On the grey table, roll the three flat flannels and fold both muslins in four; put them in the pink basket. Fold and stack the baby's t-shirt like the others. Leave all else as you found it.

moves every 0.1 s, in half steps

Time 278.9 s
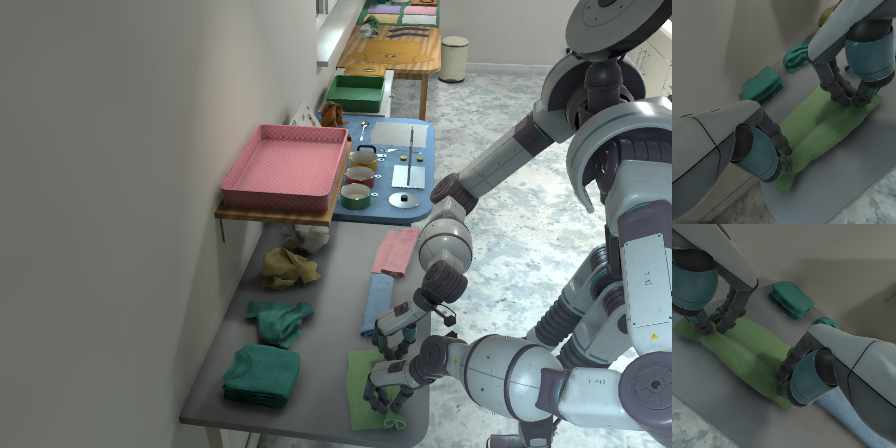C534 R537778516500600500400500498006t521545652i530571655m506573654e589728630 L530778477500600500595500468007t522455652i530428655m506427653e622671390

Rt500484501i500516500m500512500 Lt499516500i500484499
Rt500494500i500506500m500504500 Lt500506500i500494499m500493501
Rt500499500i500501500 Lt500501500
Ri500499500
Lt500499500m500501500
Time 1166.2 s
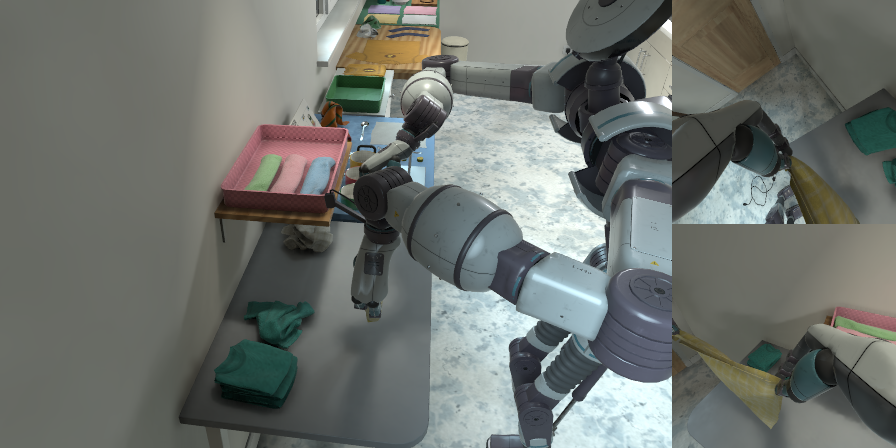C534 R527689554502588453400500496000t522546654i531565655m506562655e581654693 L516690471507587550512450586000t521449653i530433655m506438654e602633392

hold
hold
hold
hold
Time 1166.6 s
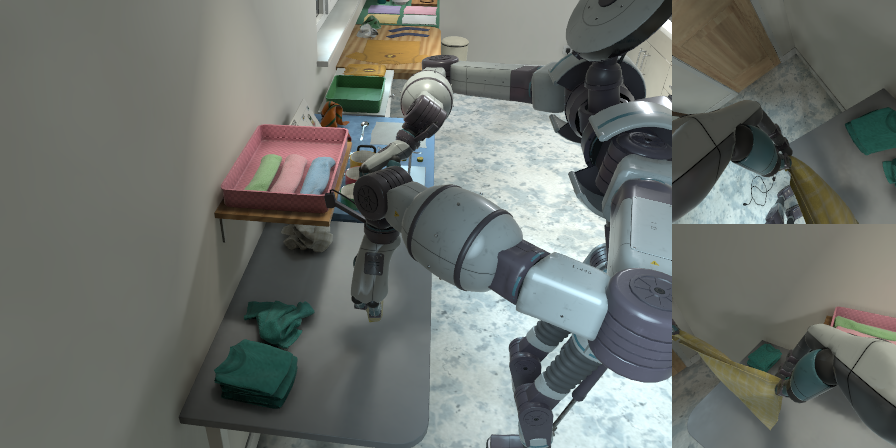C534 R527689554502588453400500496000t522546654i531565655m506562655e581654693 L516690471507587550512450586000t521449653i530433655m506438654e602633392

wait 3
R500498504
R500498506
R501500508
R501500510
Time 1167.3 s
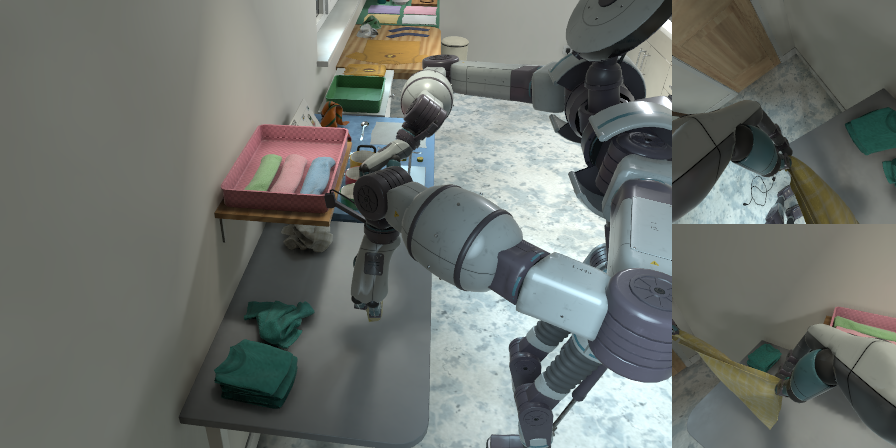C534 R527689555502588453400500496000t522547654i531565656m506561654e581654694 L516690471507587550512450586000t521449653i530433655m506438654e602633392

hold
Ri499491497
R500500502
hold
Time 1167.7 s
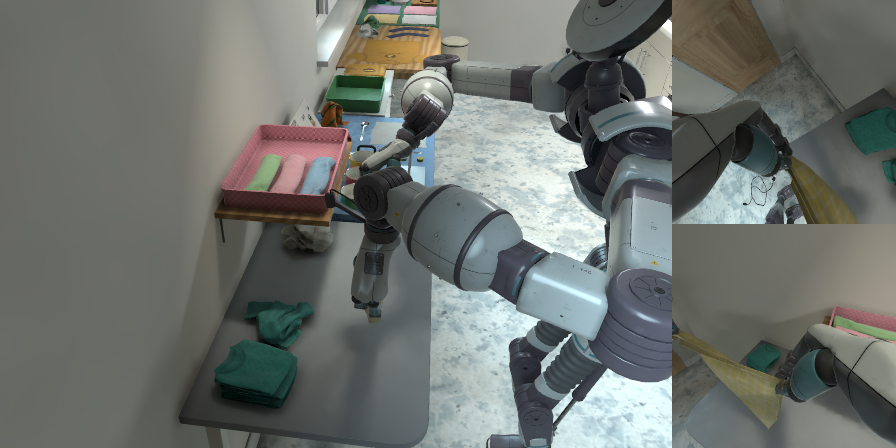C534 R527689555502588453400500496000t522548654i531566656m506560654e582654694 L516690471507587550512450586000t521449653i530433655m506438654e601633392

hold
hold
hold
hold
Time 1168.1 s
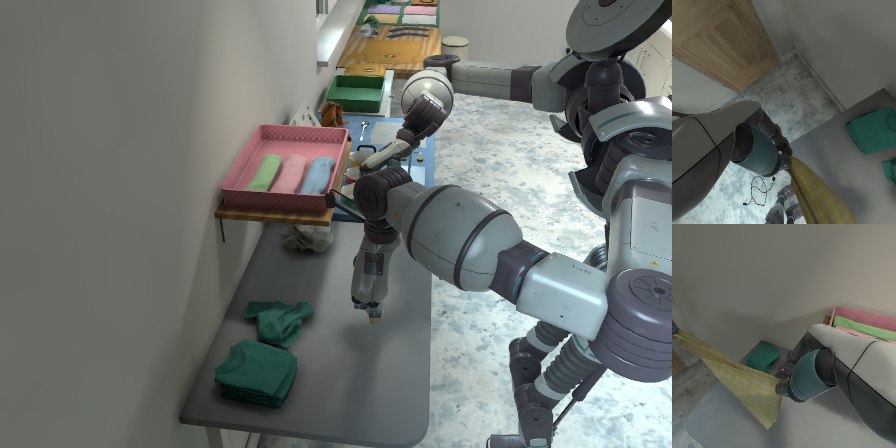C534 R527689555502588453400500496000t522548654i531566656m506560654e582654694 L516690471507587550512450586000t521449653i530433655m506438654e601633392

hold
hold
hold
hold
hold
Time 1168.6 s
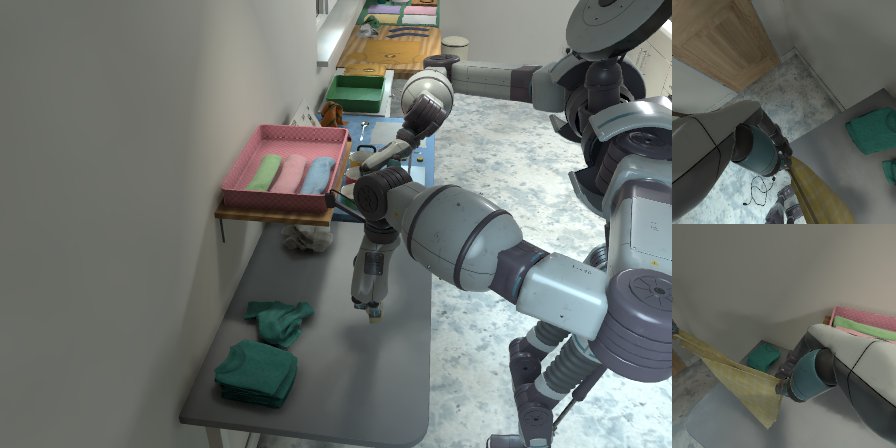C534 R527689555502588453400500496000t522548654i531566656m506560654e582654694 L516690471507587550512450586000t521449653i530433655m506438654e601633392

hold
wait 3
R500500506
R501500508
R501500508
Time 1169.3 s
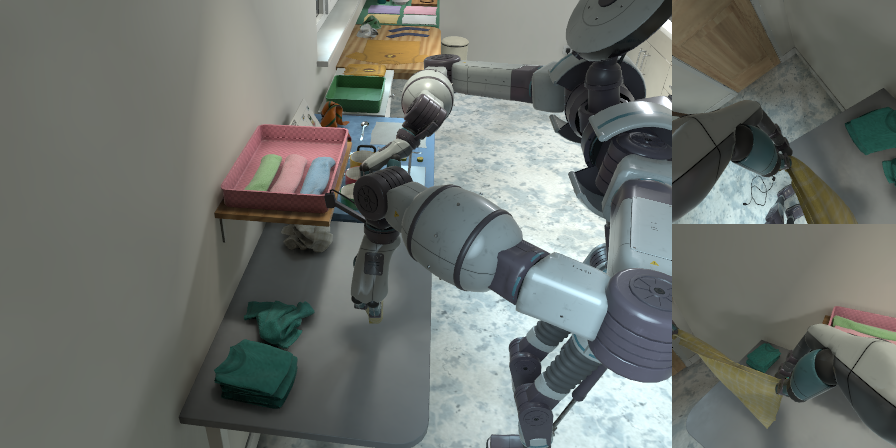C534 R527689556502588453400500496000t522548654i531566656m506560654e583654695 L516690471507586550512450586000t521449653i530433655m506438654e601633392

R501498508
hold
hold
hold
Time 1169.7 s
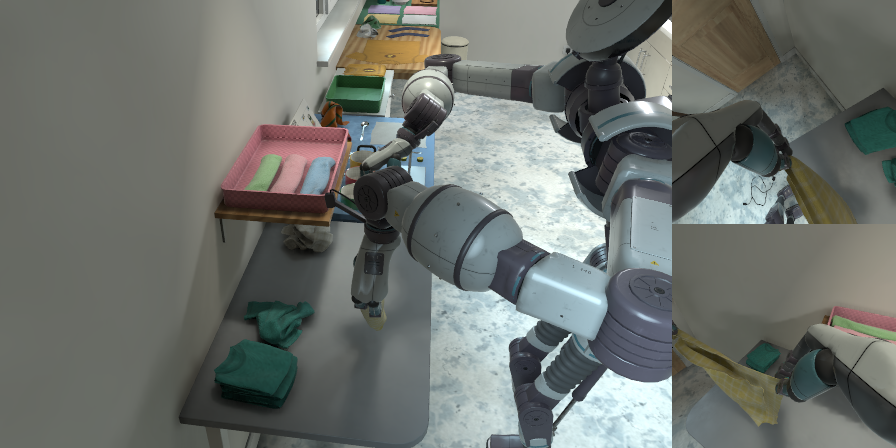C534 R528689557502588453400500496000t522548654i531566656m506560654e583654695 L516690471507586550512450586000t521449653i530433655m506438654e601633392

hold
hold
hold
hold
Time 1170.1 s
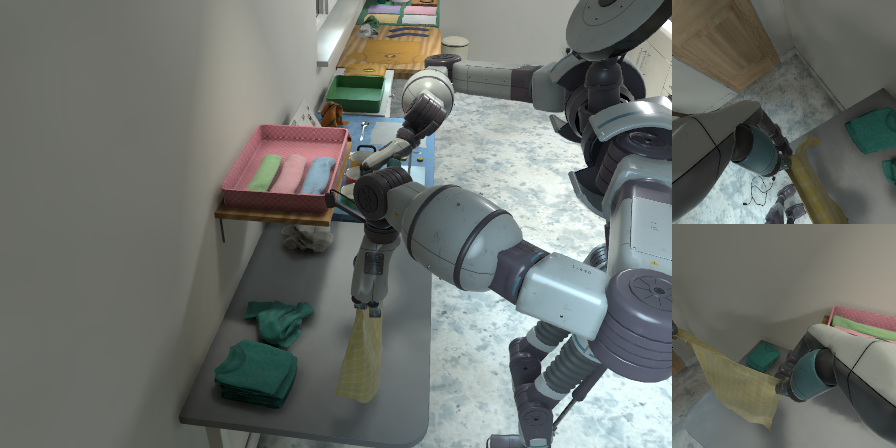C534 R528689557502588453400500496000t522548654i531566656m506560654e583654695 L516690471507586550512450586000t521449653i530433655m506438654e601633392

hold
hold
hold
hold
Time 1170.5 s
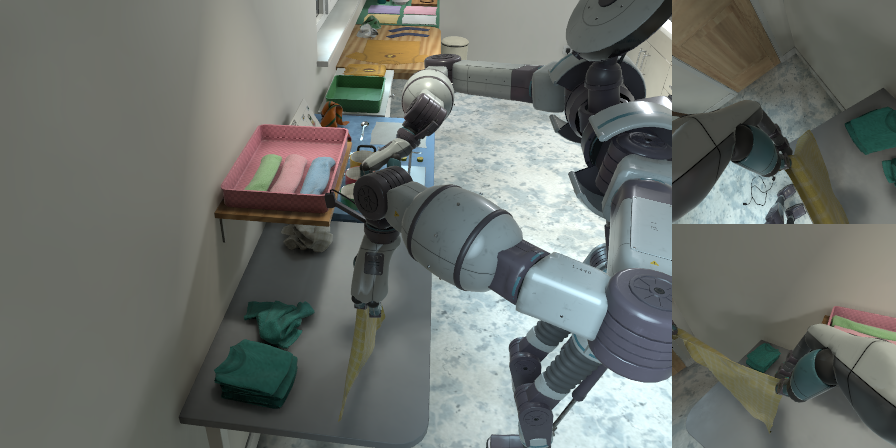C534 R528689557502588453400500496000t522548654i531566656m506560654e583654695 L516690471507586550512450586000t521449653i530433655m506438654e601633392

R500500506
R501500508
R501500510
Re504490506
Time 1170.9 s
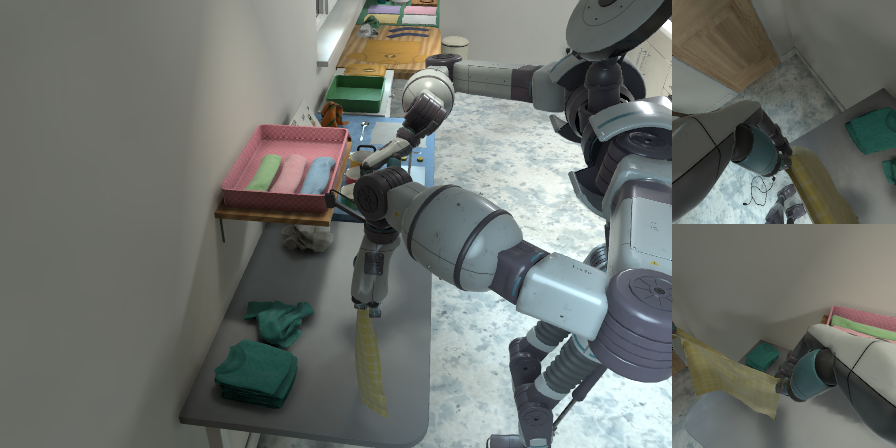C534 R528689558502588453400500496000t522549654i531565656m506560654e584654696 L516690471507587550512450586000t521449653i530433655m506438654e601633392

hold
hold
hold
R498498504
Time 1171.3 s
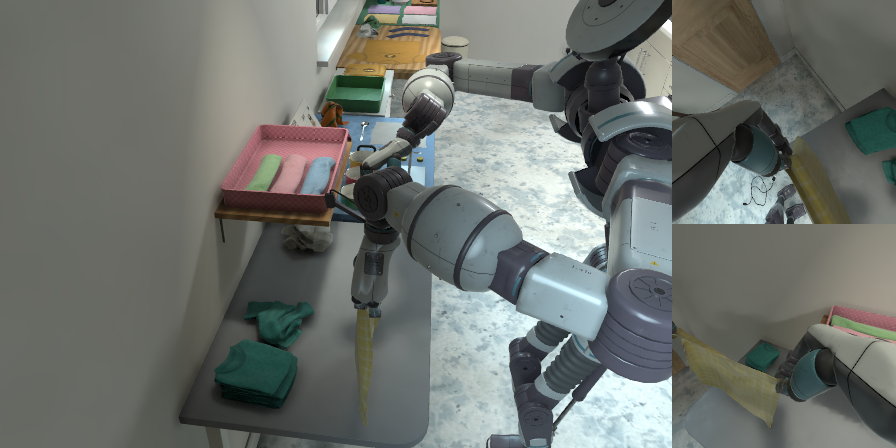C534 R528690558502588453400500496000t522549654i531565656m506560654e584653696 L516690471507587550512450586000t521449653i530433655m506438654e601633392

hold
hold
hold
hold
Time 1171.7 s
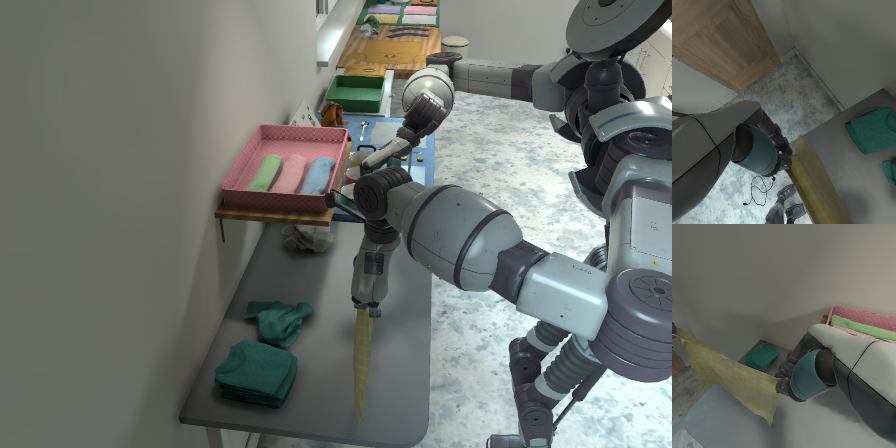C534 R528689558502588453400500496000t522549654i531565656m506560654e584653697 L516690471507587550512450586000t521449653i530433655m506438654e601633392

hold
hold
hold
hold
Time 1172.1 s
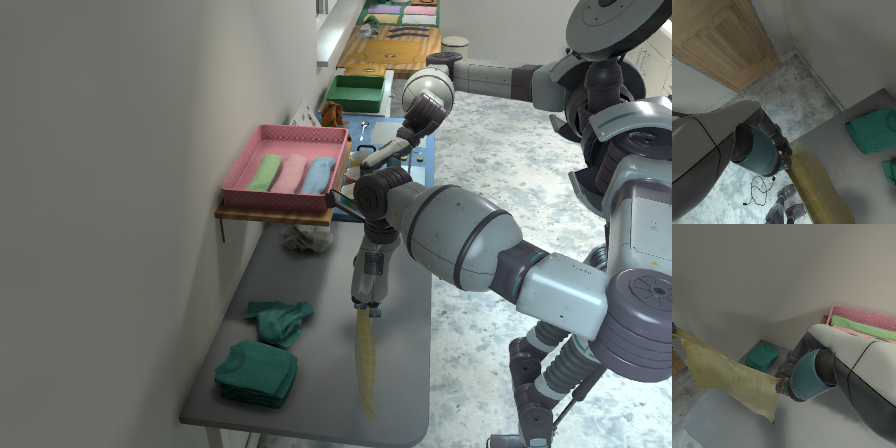C534 R528689558502588453400500496000t522549654i531565656m506560654e584653697 L516690471507587550512450586000t521449653i530433655m506438654e601633392

hold
hold
hold
hold
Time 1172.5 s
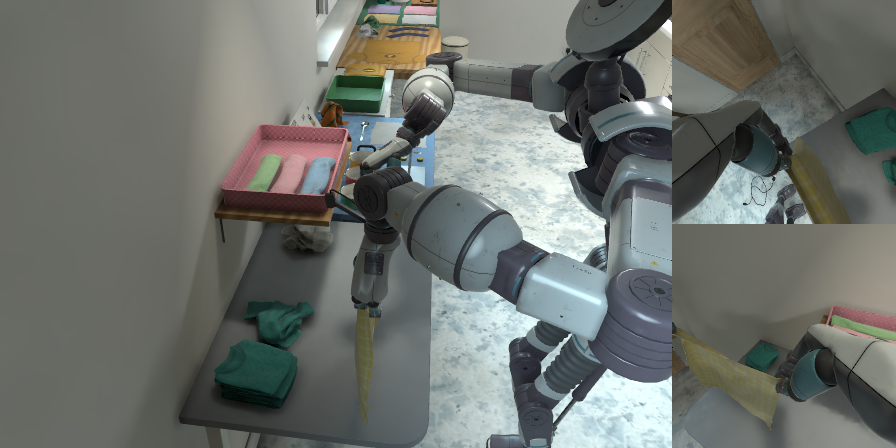C534 R528689558502588453400500496000t522549654i531565656m506560654e584653697 L516690471507587550512450586000t521449653i530433655m506438654e601633392

hold
hold
hold
hold
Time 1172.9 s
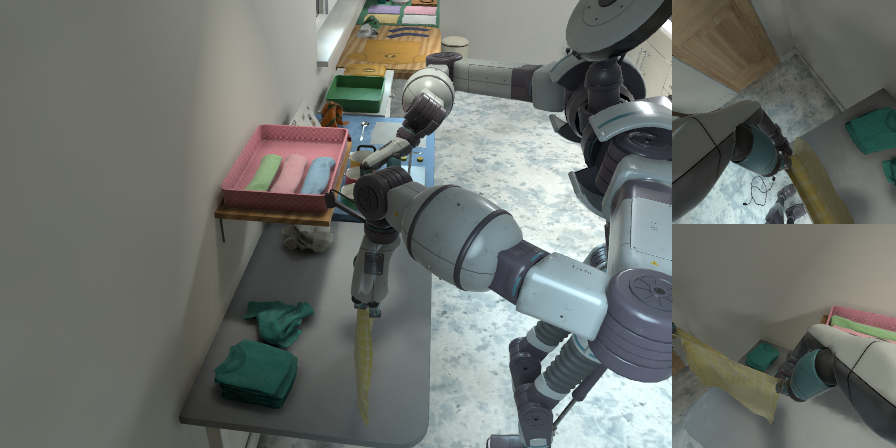C534 R528689558502588453400500496000t522549654i531565656m506560654e584653697 L516690471507587550512450586000t521449653i530433655m506438654e601633392

hold
hold
hold
hold
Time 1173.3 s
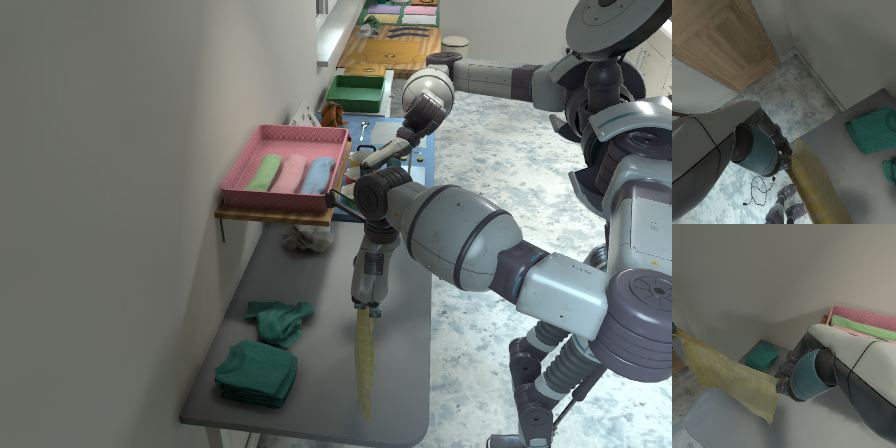C534 R528689558502588453400500496000t521549654i531565656m506560654e584653697 L516690471507587550512450586000t521449653i530433655m506438654e601633392

hold
hold
hold
hold
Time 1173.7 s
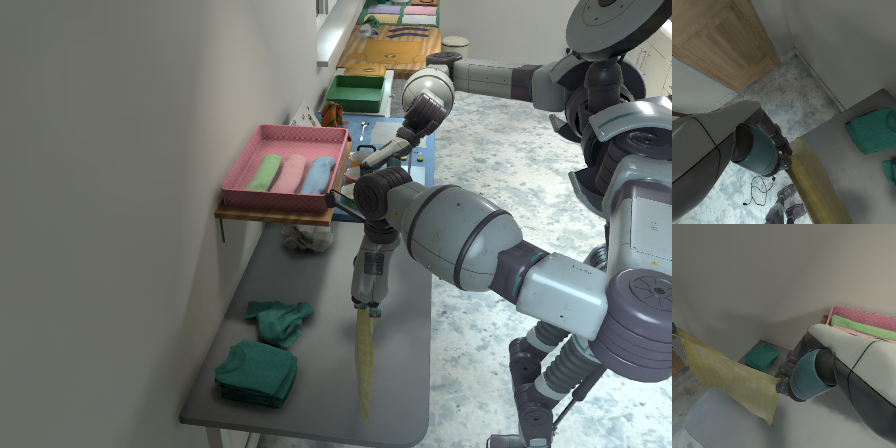C534 R528689558502588453400500496000t521550654i531565656m506560654e584653697 L516690471507587550512450586000t521449653i530433655m506438654e601633392

hold
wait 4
R502496494502500500500 L502498496500498500500
R503492486 L504496496500496500500
R505490482502500500500 L508496495498496500500
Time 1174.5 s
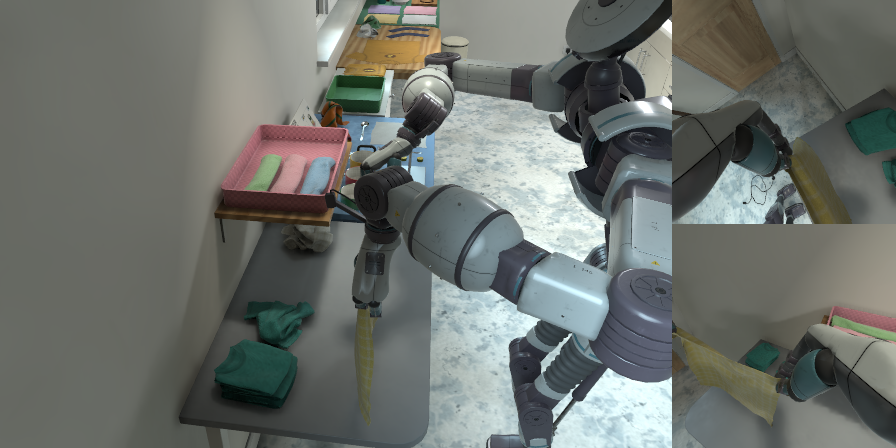C534 R528689557502589454400500496000t521550654i531565656m506560654e583653695 L516689471506586550511450586000t521449653i530433655m506438654e602633391

R507490483502500500500 L510496495498496500500
R509492485502500498500 L512496495
R511494487502500496500 L514496497
R515496491502500496500 L516498497
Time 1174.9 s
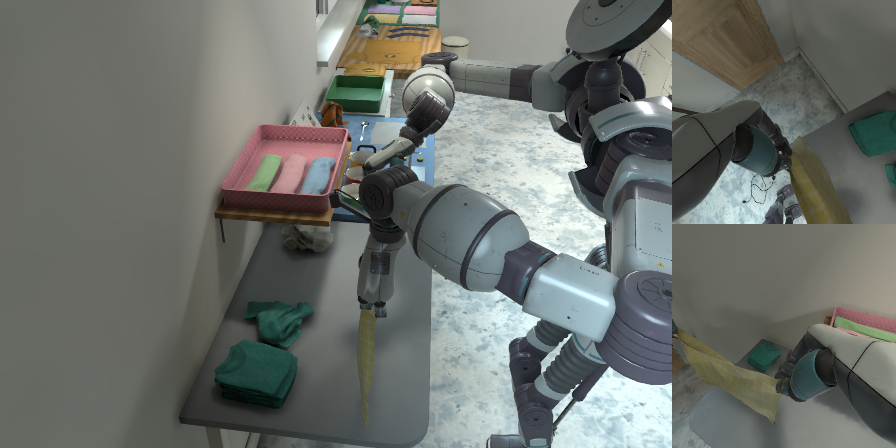C534 R530687554503589455400501496000t521549654i530565656m506560654e580652693 L519689470505587549509450586000t521449653i530433655m506438654e604633391

R517496491502500496500 L518498495
R518494493502500494500 L518498493
R518494493502500494500 L518498495
R516496493502500494500 L518498495
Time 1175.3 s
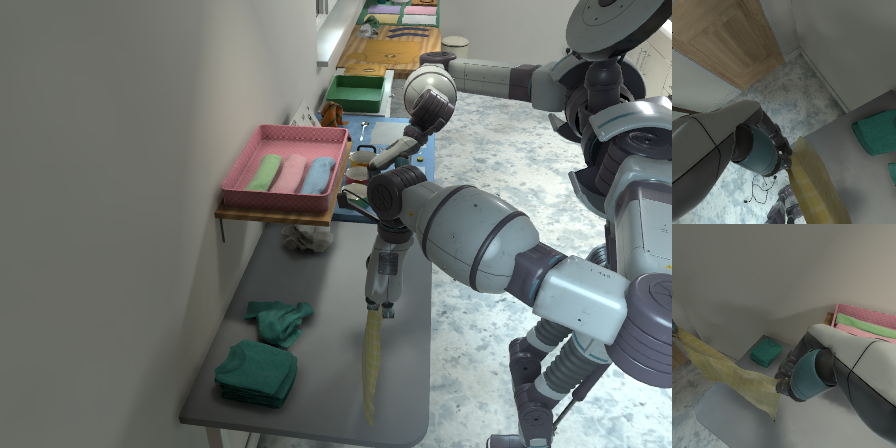C534 R533686552506589456400505497000t521549654i530565656m506560654e578651691 L522688469505587549509450586000t521449653i530433655m506438654e607634389

R515496491 L518498495
R516496493502500496500 L518498495
R518496493502500494500 L518498495
R518496493e494488494 L518498495
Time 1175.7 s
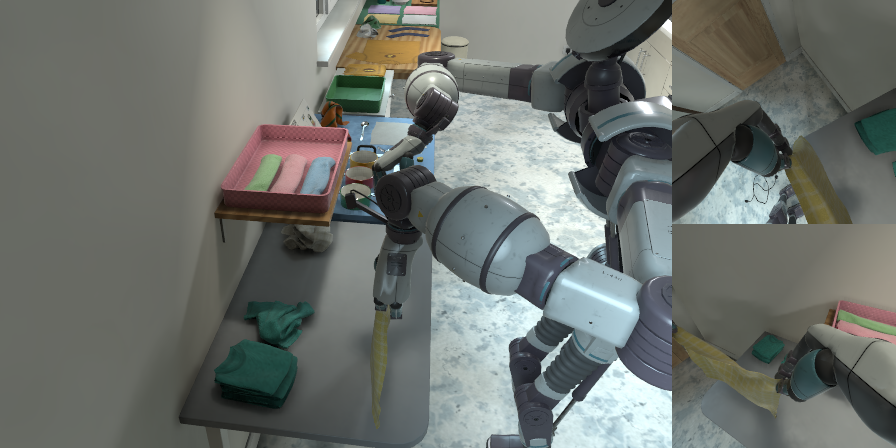C534 R537686551509590456400508497000t521549654i530565656m506560654e576650690 L526688468505587549509451586000t521449653i530433655m506438654e611634388

R518496493500498494500 L518500495
R518498493500498494500 L518500495
R516500495500500494500 L518500495
R516500497500500494500 L518498497
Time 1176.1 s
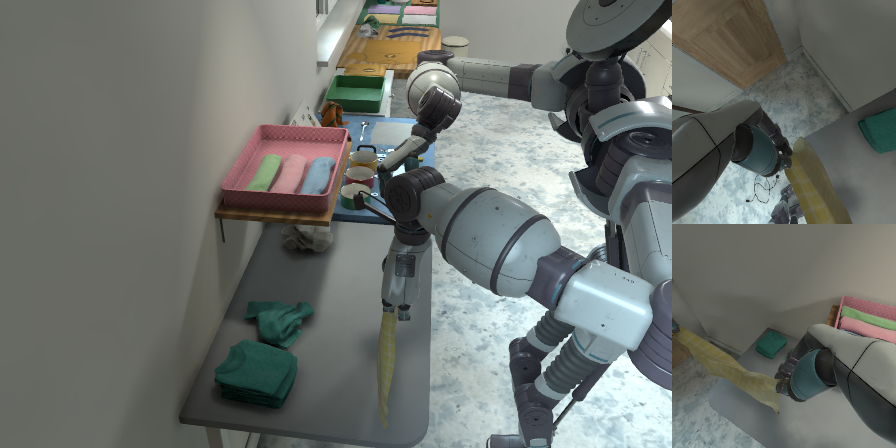C534 R540685549513589456401512496000t521549654i530564655m506560654e575649689 L529688467505587549509450586000t521449653i530433655m506438654e614634387

R518500497500500494500 L518500497
R518500497500500494500 L518500497
R518500497500500494500 L518500497
R516500497500500494500 L518500497
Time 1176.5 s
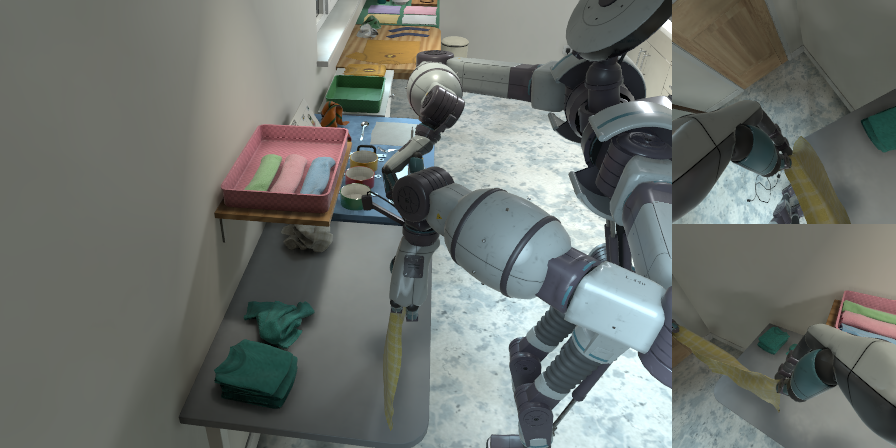C534 R544685549516588456401516496000t521550654i530564655m506560654e575649688 L533688466505587549509450586000t521449653i530433655m506438654e618635386

R516500497500500494500 L518500497
R518500497500500494500 L518500495
R516500497500500494500 L518500497
R510500497 L512500497
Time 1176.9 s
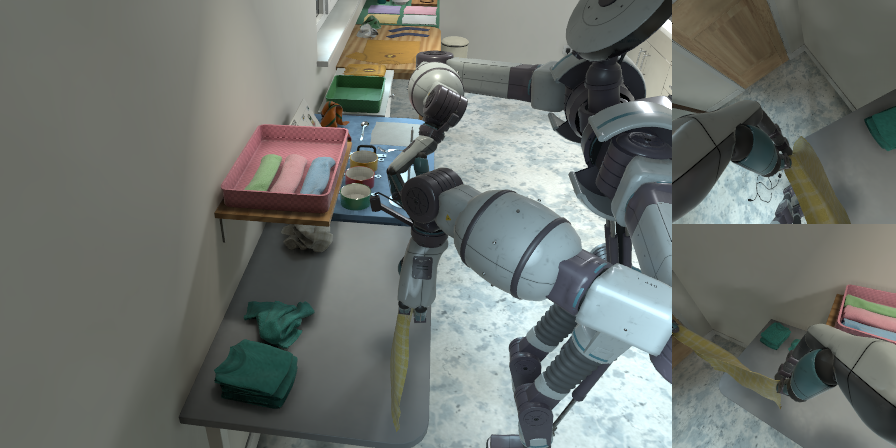C534 R548685548520587455402520496000t521550654i530564655m506560654e575649688 L537688465505587549509450586000t521449653i530433655m506438654e621635385

R504500498
hold
hold
hold
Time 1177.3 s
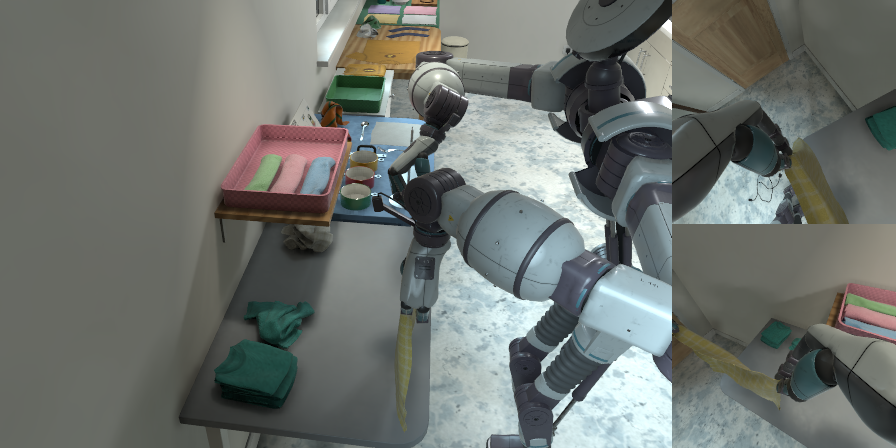C534 R548685548520587455402521496000t520550654i530564655m506560654e575649688 L537688465505587549509450586000t521449653i530433655m506438654e622635385

hold
hold
hold
hold
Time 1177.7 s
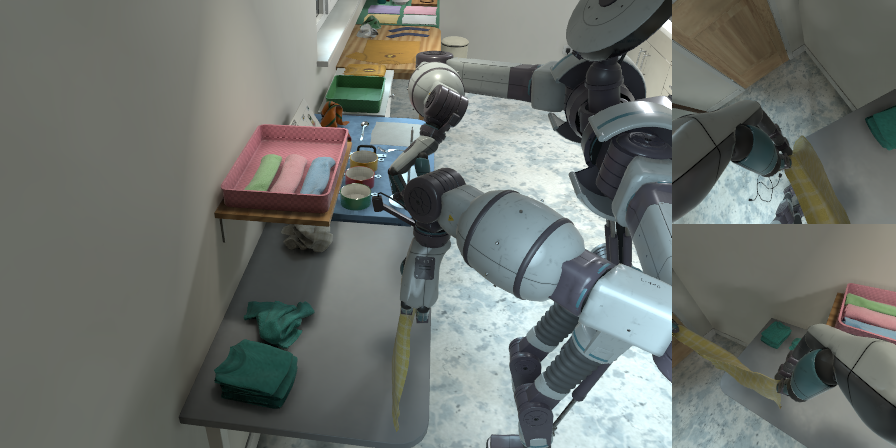C534 R548685548520587456402520496000t520550654i530563655m506560654e575649688 L537688465505587549509450586000t521449653i530433655m506438654e622635385

hold
hold
hold
hold
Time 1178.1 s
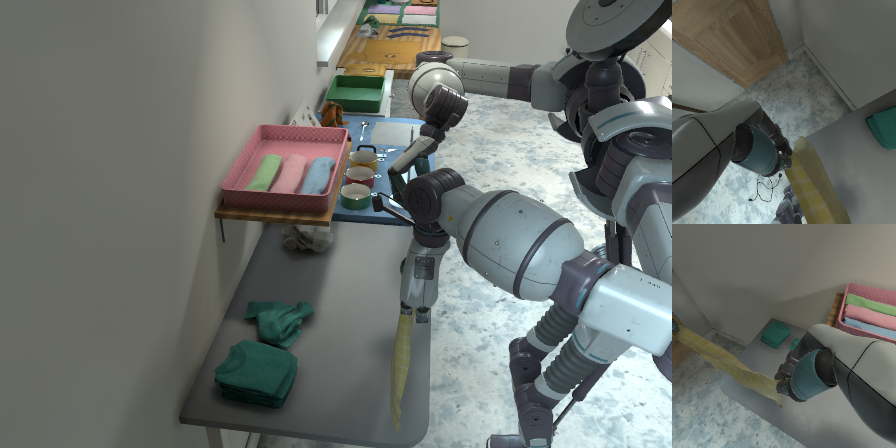C534 R548685548520587456402521496000t520550654i530563655m506560654e575649688 L537688465505587549509450586000t521449653i530433655m506438654e622635385

hold
hold
hold
hold
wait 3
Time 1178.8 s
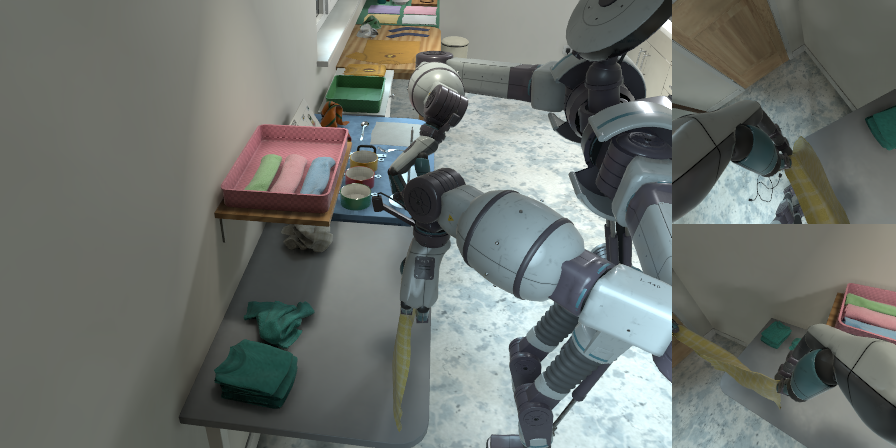C534 R548685548520587456402521496000t520550654i530563655m506560654e575649688 L537688465505587549509450586000t521449653i530433655m506438654e622635385

hold
hold
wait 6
R504504506 L505508508
R509506511 L509518513
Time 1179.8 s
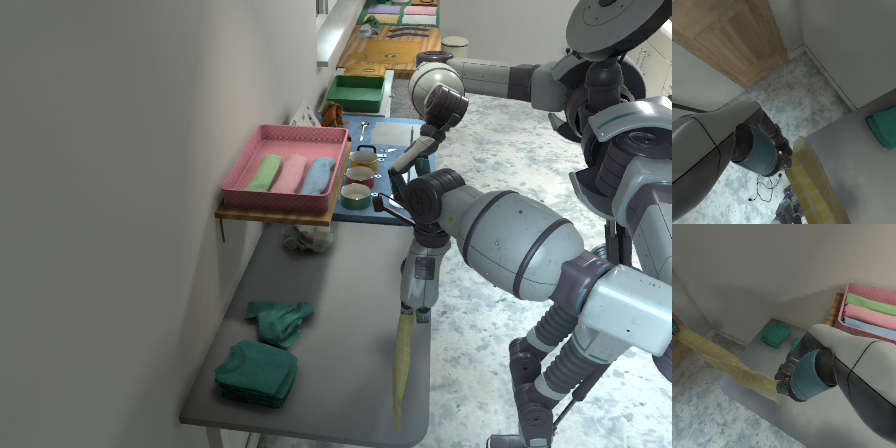C534 R549686548520587456402521496000t520550654i530563655m506560654e575649688 L538689466505587549509450586000t521449653i530433655m506438654e622635385

R509510515 L509524515
R505512516 L507524516
R503518512e513504513 L503528514
R501522508 L501530510
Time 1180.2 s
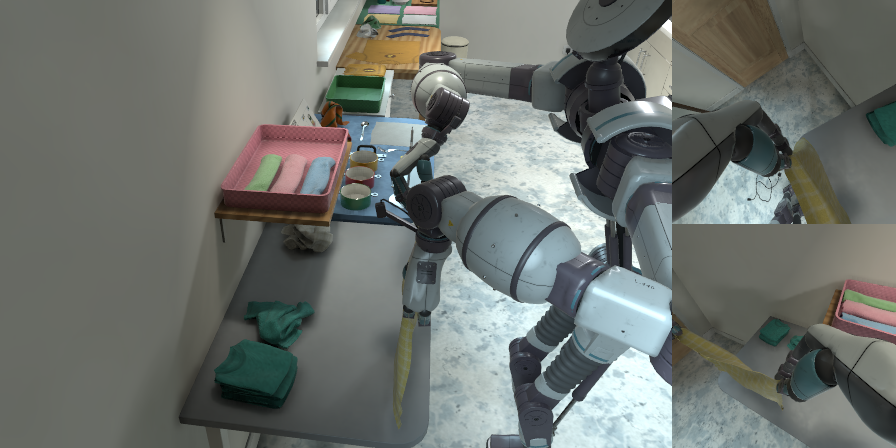C534 R550689551520587456402520496000t520550654i530563655m506560654e578650691 L539694469505587549509451586000t521449653i530433655m506438654e620635386

R494526506 L494530506
R490528507 L490530507
R484528507502500504500 L484528507
R480526505504500506500 L480526505
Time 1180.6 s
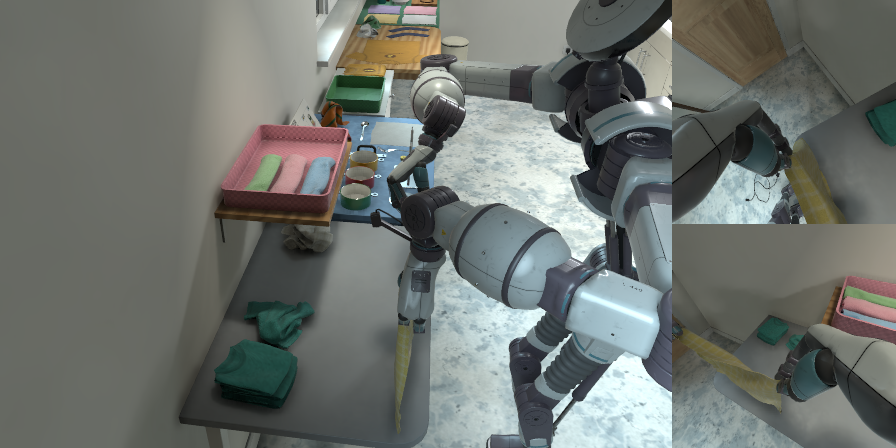C534 R548694553519588456402519496000t520550654i530563655m506560654e579653692 L537700470505587549509450586000t521449653i530433655m506438654e618636386

R476524504507500508500 L476526504
R474524502507498510500 L472526504
R472524502509498509500 L470524504
R472524504509500509500 L470524504
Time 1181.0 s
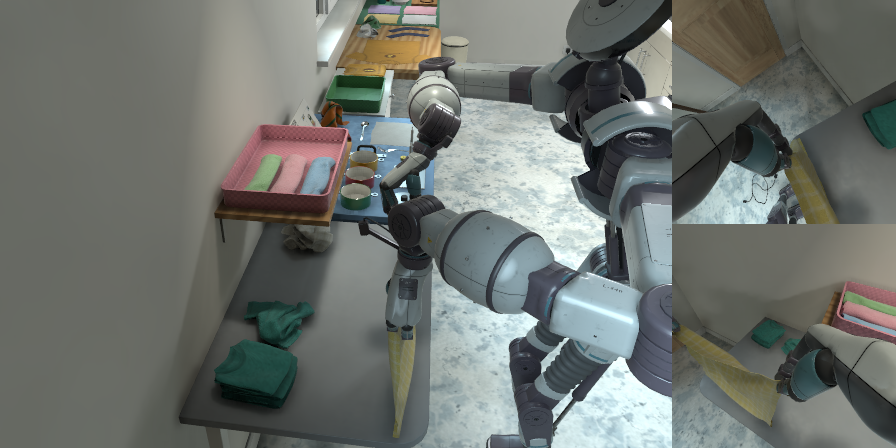C534 R542699553514591461401514496000t520550654i530563655m506560654e578655691 L531705471505587549509450586000t521449653i530433655m506438654e613637388

R472522504507500510500e491502493 L470524504
R474524502507500510500e491502493 L472524504
R474522502507500510500 L472522504
R474520502507500512500 L474520504e475496510
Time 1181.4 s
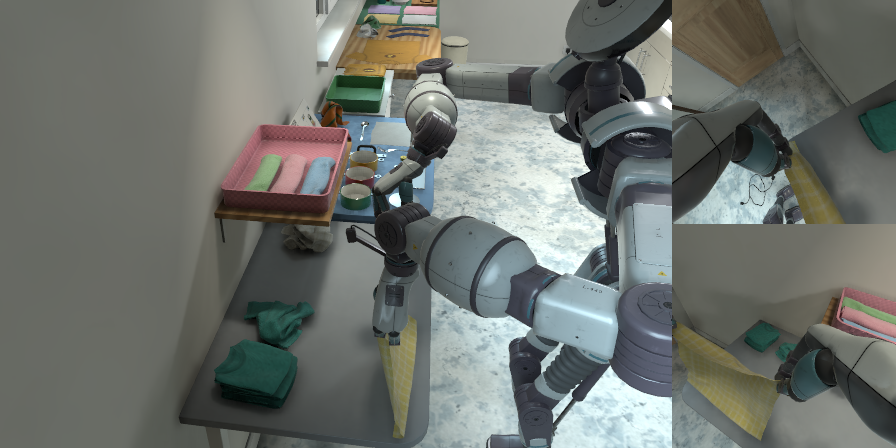C534 R536704554508594466400507496000t520550654i530563655m506560654e577656689 L525710472505587549509450586000t521449653i530433655m506438654e607638389

R476524504509500511500 L474522502500498500500
R478524504509500511500 L474520504
R476520502507502512500 L474522504
R476522502507502512500 L474522504
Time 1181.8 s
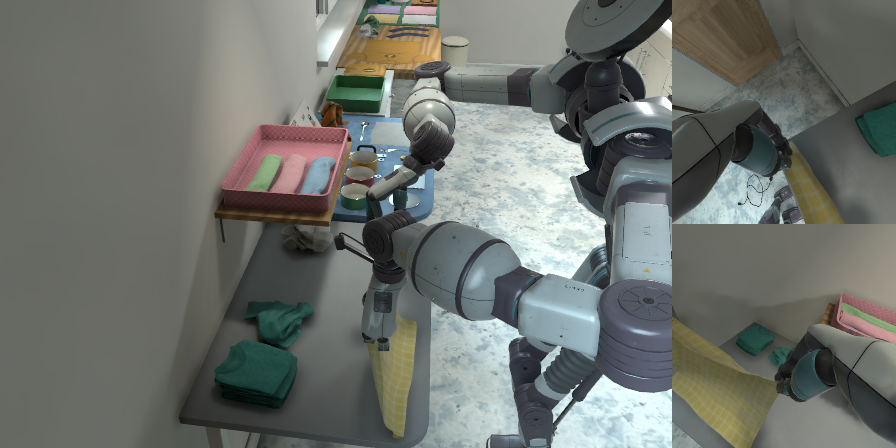C534 R531709555501596471400500497000t520550654i530563655m506560654e575658687 L520715473505587549509450586000t521449653i530433655m506438654e602637391

R476522502507500512500 L472522504
R476520502509500511500 L472520502
R476520502509500509500e491502489 L474520504
R476522502507500510500e493502488 L474520504
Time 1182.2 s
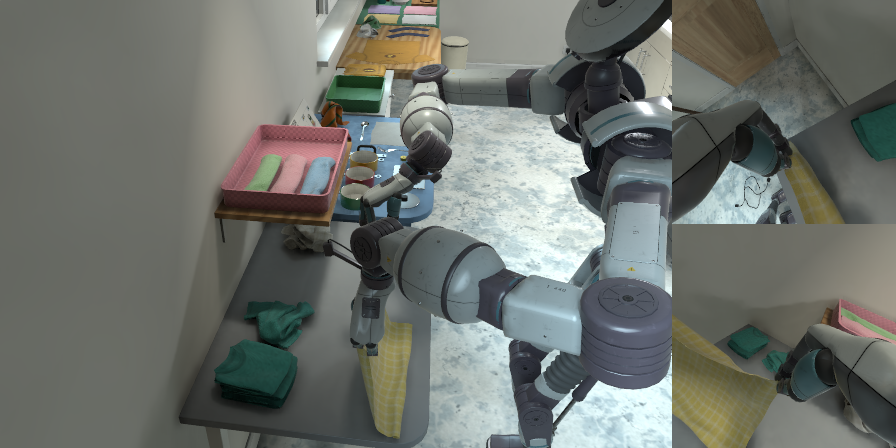C534 R526713555494597476400493497000t520550654i530563655m506560654e574660685 L514719474505587549509450586000t521449653i530433655m506438654e597638393

R474522504507500512500 L474522504
R476524504507502512500 L474524504
R476522502507502512500 L474522504
R476522502507500512500 L474520504
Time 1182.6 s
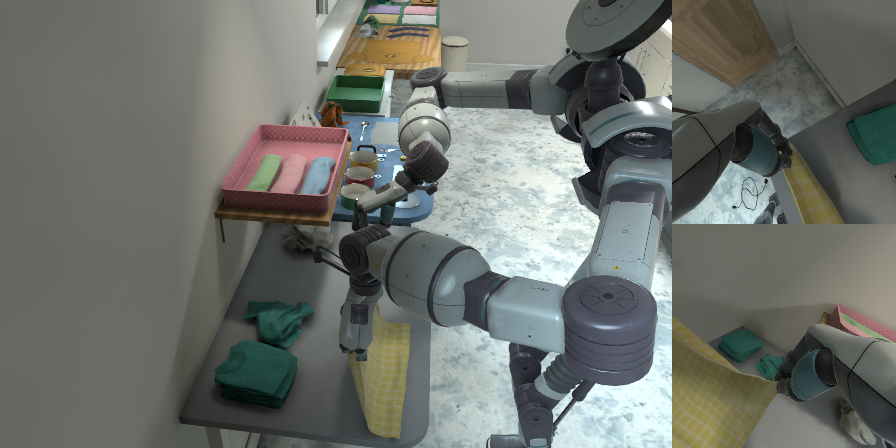C534 R520717556486597481401485497000t520550654i530563655m506560654e573662682 L509723474505587549509450586000t521449653i530433655m506438654e593639396

R476522502509500511500 L474520504
R478522504509500511500 L474522504
R478522502507502512500 L476522502
R478524502507502512500e493510486 L476522504
